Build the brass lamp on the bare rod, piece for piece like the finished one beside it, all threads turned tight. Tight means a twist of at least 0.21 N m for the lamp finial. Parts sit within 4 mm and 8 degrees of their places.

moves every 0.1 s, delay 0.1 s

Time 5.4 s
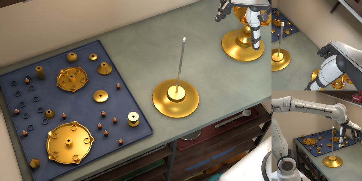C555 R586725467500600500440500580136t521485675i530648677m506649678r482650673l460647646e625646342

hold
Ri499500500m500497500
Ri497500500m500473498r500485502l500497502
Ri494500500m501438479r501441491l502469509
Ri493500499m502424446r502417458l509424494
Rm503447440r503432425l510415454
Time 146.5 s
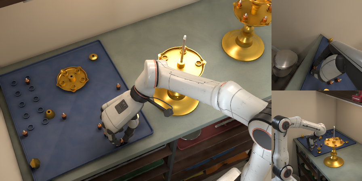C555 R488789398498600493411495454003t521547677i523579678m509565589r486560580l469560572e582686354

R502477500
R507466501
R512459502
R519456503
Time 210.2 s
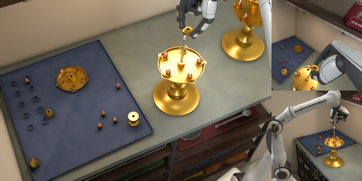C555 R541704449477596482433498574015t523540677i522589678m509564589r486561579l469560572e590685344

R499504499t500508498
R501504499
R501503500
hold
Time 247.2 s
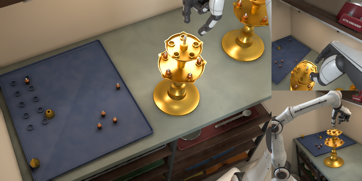C555 R547703452476596484437497578023t521535676i521598678m509562605r486557594l469556584e589685345

R500500500i500499500m500500501
hold
Rt500495501i500507501
Rt500480503i499522503
Rt500462501i499539500
Rt500459498i500540497
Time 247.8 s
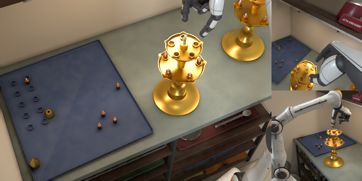C555 R547703452476596484437497578068t521507679i521630680m509562605r486557594l469556584e589685345

Rt501472496i501526495
Rt500485497
hold
Ri500501500
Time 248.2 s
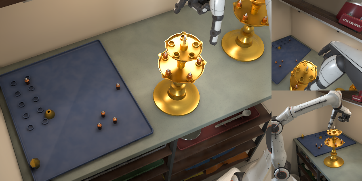C555 R547703452476596484437497578099t521485675i522648676m509562605r486557594l469556584e589685345

hold
R499500499t500502501i500491502
R491502498500501500500t500507501i500485502
R480504496t500511501i500484501
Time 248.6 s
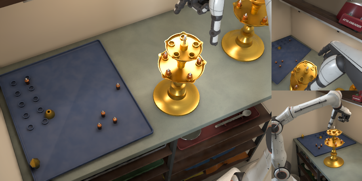C555 R544704452476596483438498578089t521488676i522636678m509562605r486557594l469556584e589685345

R468508493500502500500t500513501i500488500
R459512492500503501500i500488500
R454516491500503501500i500488500
R453518490500503501500t500504498i500488500
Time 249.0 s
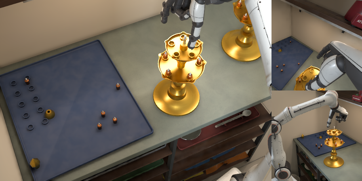C555 R526710448475595483441499581069t521500677i522620678m509562605r486557594l469556584e591685341

R453521490501503501500t500509500i500488494
R453522491501503502500t500511500i500488487
R454524491500504502500t500512500i502488480
R456526491500504501500t500510500i502492485
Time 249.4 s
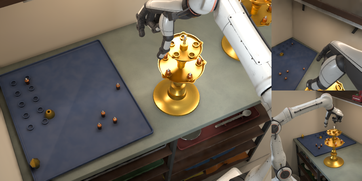C555 R508719445474595484444499583050t521512677i522604664m509562605r486557594l469556584e592685341

R457529491501503501500t500509498i501497492
R458530492501503502500t500509492i500499498
R458531492500503502500t501511484
R458531491500503502500t502511480
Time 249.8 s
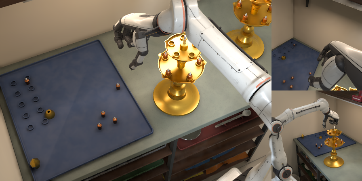C555 R489732442473595485448498585034t522526669i524600656m509562605r486557594l469556584e591685344

R459531491501504502500t500508492i500498500
R459532492t499502504i501494499m500500497r500500497l501500498
R458532492500503501500t500499500i500500501m501500500r500500499l501500500
R458532492500504501500t500501497i500499500m501500500
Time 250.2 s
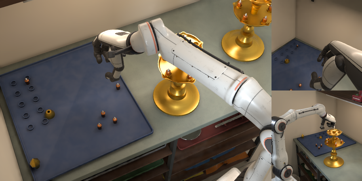C555 R470746438472595487452498588026t522532662i524596656m509562604r486557592l470556583e585685350

R459530492500503502500t501506493i501496499m500500497r500501497l500501498
R460531492500503502500t501501496i500502500m499500501r500500501l500500501
R460532492500503502500t501500497
R459532491501503501500
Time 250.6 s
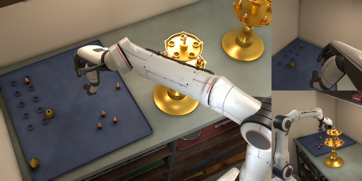C555 R450762434471595488456498590025t524534655i524599656m508562605r486557594l470556584e575687357

R459530492501503501500
R460531492500503502500
R464532492500503502500
R469534492
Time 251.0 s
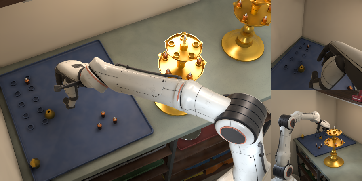C555 R432776430470595489460497592025t524534654i524600656m508562606r486557594l470555585e560691362

R478528494
R487522495500501501500
R494511497
hold
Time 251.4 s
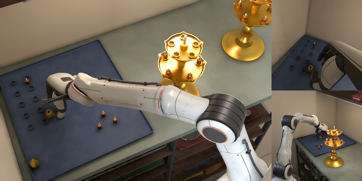C555 R427784428469595490461497592025t524534654i524600656m508562606r486557594l470555585e553694363

hold
R502499501
hold
hold
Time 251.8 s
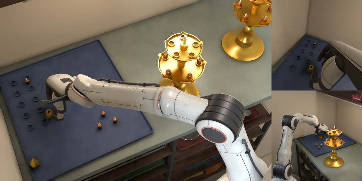C555 R427784429469594490461497592025t524534654i524600656m508562606r486557594l470555585e553694364

hold
R502498501
hold
R502498500
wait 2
R495506497
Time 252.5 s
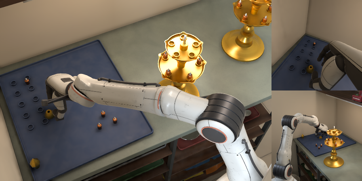C555 R427784429469594490461497592025t524534654i524600656m508562606r486557594l470555585e554694364

R488514494500501500500
R487520494
R490521495
R494518497
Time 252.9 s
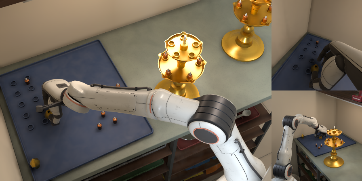C555 R422792427469595490462497592025t524534654i524600656m508562606r486557594l470555585e548698365

R498513499
R501506501
hold
hold
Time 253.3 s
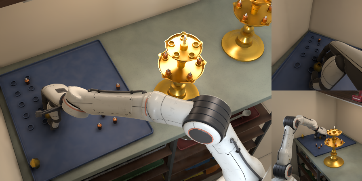C555 R421796427469594490462497592025t524534654i524600656m508562606r486557594l470555585e546699365

hold
R501502500t499500501
R501503500
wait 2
R501501501t499499502
R501499501t500503501i500497500
Rt500506501i500495500
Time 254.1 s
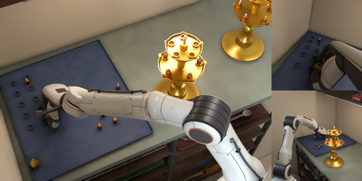C555 R421796427469594490462497592026t524534654i524599656m508562606r486557594l470555585e546699365

Ri500495500
Rt501504500i501495500
Ri501495500
Ri501495500
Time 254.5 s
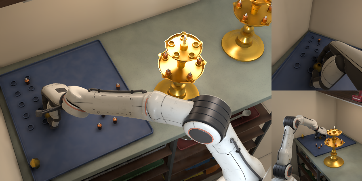C555 R421795427469594490462497592017t524539654i524594657m508562605r486557594l470555585e546699365

Rt500499500i500495500
Ri500498499
Rt500504498i500495497m500500496r500501497l500500497
Rt501509498i501492496m501499495r500500496l501500496
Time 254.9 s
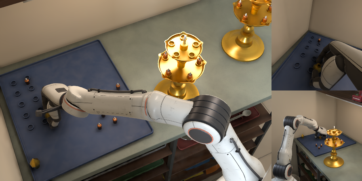C555 R421796427469594490462497592016t524539654i525591656m509562603r486557592l470556583e546699365

Rt501510497r500500496l501501496
R501499500t501511497i502489496m500500495r500500496l501501496
Rt501511497m500500495r500500496l501501496
Rm500500496r500500496
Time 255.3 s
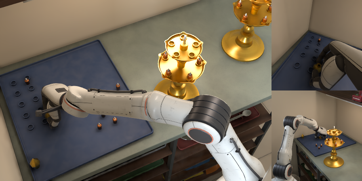C555 R421795427469594490462497592015t524539654i525591657m509561597r486557587l470557578e546699365

Rm500500496r499501496l500501497
Rm500500496r499501496l500501497
Rm500500496r500501496l500501497
Rm500501497r500501497l500501497
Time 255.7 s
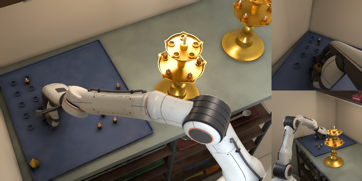C555 R421795427469594490462497592015t524539654i525591657m509561592r486558583l470558574e546699365

hold
R501498500m500502498r499502498l500501499
R501489500
R503477500t501510497i502491496m500502498r499502499
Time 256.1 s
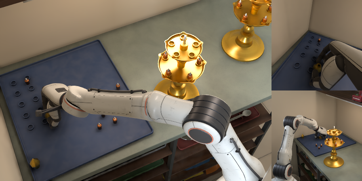C555 R421794427469594490462497592016t524539655i525590657m509563590r486560580l469559573e546698365

R509466501t501509497i501492496m500501499r500502499
R516463503500499500500t500504499i500496498l500500499
R526465505500498500500t500502500i500498500
R534467507500497500500t500502500i500498500
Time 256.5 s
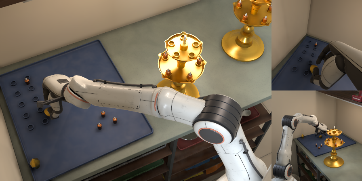C555 R429778429469594490460497592006t525547653i526583654m509564589r486561579l468559572e555693363

R539468508500497500500t500501502i500499503m500498517r500496515l502496513
R541468508500497500500t500503502i500499503
R536472507500497499500t499504502i500498502l501498510
R519485504t499505500i500495500
